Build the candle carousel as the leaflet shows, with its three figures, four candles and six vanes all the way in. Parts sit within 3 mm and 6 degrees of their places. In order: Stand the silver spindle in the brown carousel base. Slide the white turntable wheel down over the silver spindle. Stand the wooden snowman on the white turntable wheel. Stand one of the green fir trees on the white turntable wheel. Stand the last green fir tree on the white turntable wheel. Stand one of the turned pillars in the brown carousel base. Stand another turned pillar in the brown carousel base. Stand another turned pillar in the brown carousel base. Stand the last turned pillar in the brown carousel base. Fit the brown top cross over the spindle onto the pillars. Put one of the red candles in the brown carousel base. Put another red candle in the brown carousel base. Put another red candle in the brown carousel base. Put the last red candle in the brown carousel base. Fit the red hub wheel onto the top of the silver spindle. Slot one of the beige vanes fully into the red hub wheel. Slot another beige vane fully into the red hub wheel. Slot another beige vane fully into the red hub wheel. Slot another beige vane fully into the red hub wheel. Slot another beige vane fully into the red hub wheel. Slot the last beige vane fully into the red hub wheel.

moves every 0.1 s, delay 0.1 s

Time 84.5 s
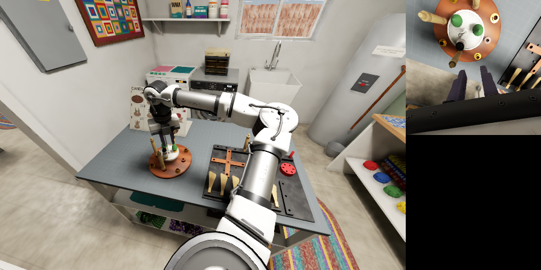C542 R464606357500600500592500539028e544555321

R557499519500493500500
R558500519500492500500e530511480
R558500519500492500500e528512480
R558500519500492499500
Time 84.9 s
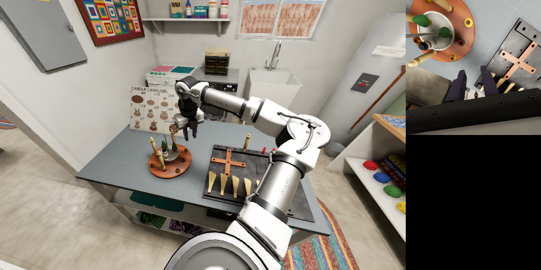C542 R488606364500600500587500549031e559559312

R558500519500492499500
R558501519500492500500
R558501519501492500500
R558501519501492499500
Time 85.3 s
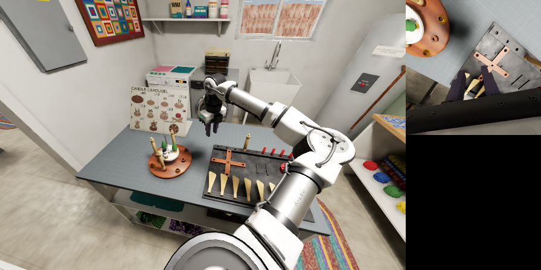C542 R512606372499600500581501558031e568562304

R557501519500493499500
R558502519500493500500
R558504518500493500500
R558507516501493499500
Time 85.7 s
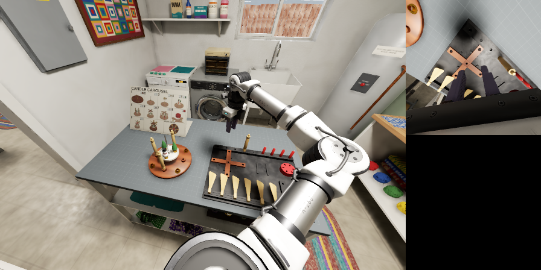C542 R536607379499600500574501567031e572565299

R552511513501494499500
R545515510500495499500
R532516505500497499500
R519513501
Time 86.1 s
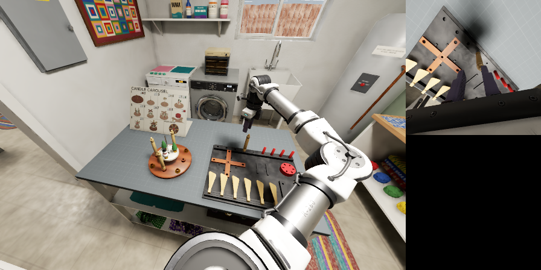C542 R557611384500600499569501573031e574567297

R509508500501499500500
hold
hold
hold
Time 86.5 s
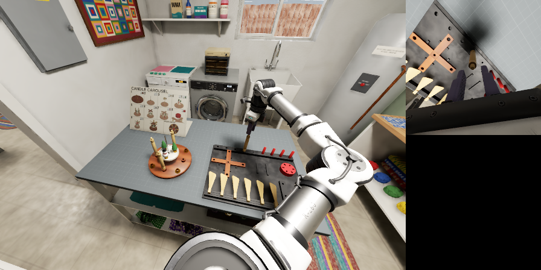C542 R560614384500600500568500573031e576570296

R498509500499500499500
R498519500
R498526500
R499527499
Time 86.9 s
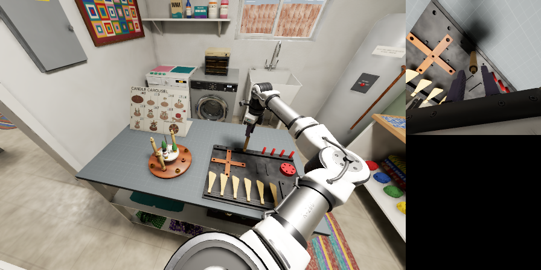C542 R560619384501600499568500573031e576571296

R499523499
R500517499
R501509500
hold
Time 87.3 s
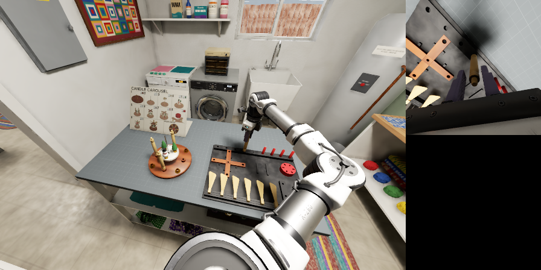C542 R560628384501600499568500573031e576576296

R500500500
R500500500500500500469
hold
hold
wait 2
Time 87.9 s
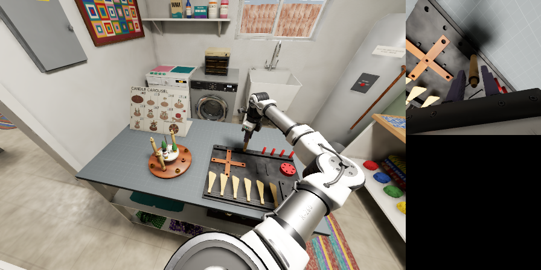C542 R560628384501600499568500573028e576576296

hold
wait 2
R500492500
R499483500
R498476500
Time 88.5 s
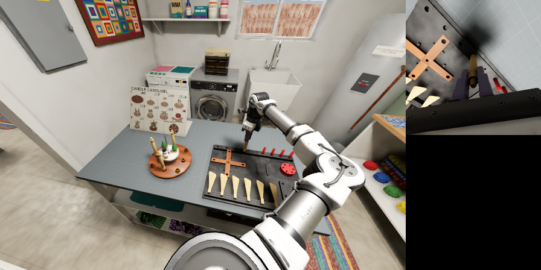C542 R560627384501600499568500573017e576576296

R493476499
R481479496
R468484494e497494503
R453489491e496498505
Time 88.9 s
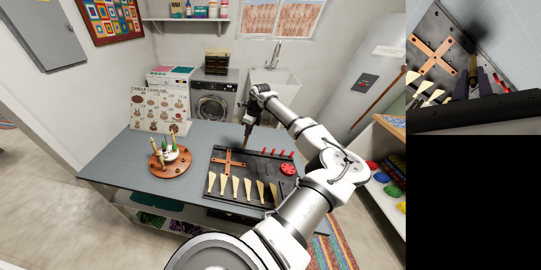C542 R556618383501600500568500573017e576571296

R443495489
R439499488
R438501487
R438502487
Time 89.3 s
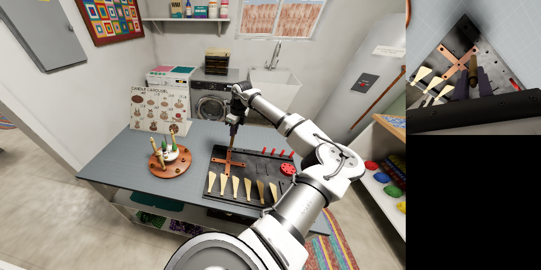C542 R535615379501600500568499573017e573570299

R438502487
R439502488
R438503488
R438504488
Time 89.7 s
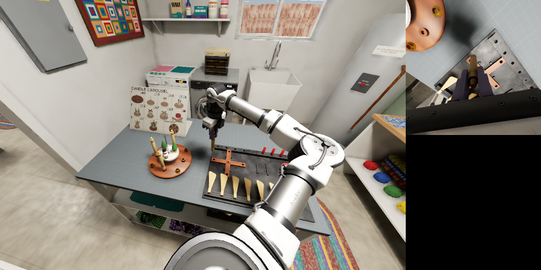C542 R509616375501600500568499573017e567568307

R439504488500500501500
R444505488
R450506490
R462505493
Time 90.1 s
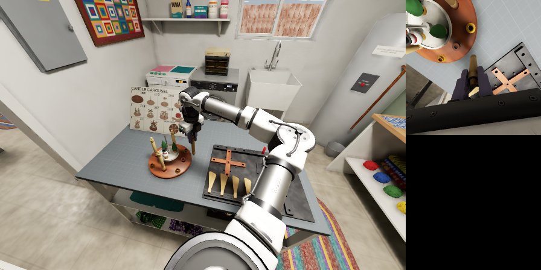C542 R484618370501600500568500573017e556568317

R474504495e485505511
R488503498
R496501499
R500500500
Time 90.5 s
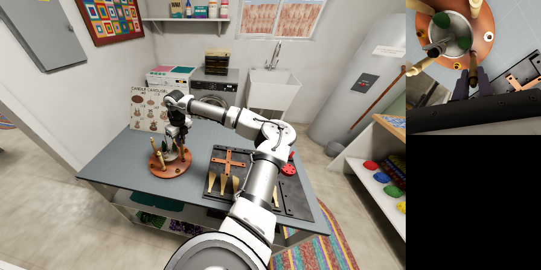C542 R472620368501600500568500573017e549569322

hold
hold
R500502500
R500504500
R500505499
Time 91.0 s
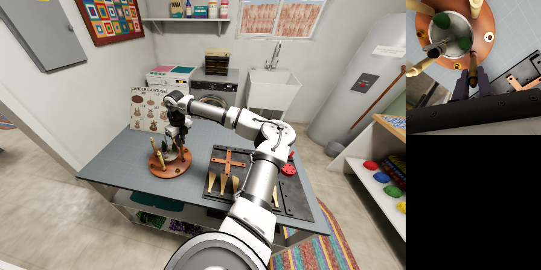C542 R472620368500600500568500573017e549569322

R501505499
R501505500
R500505500
R500505500
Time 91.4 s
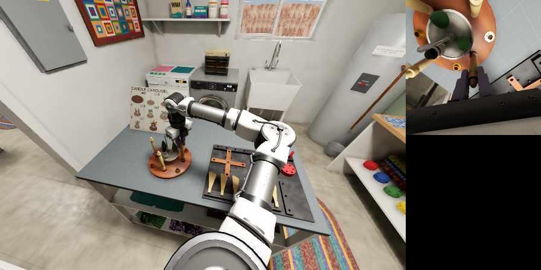C542 R472622368500600500568500573017e549570322

R500505500
R500505500
R500505500
R500505500
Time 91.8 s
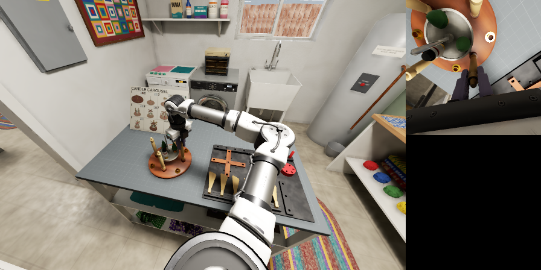C542 R472625368501600500568500573017e550571322

R500505500
hold
R500501500500501500511
hold
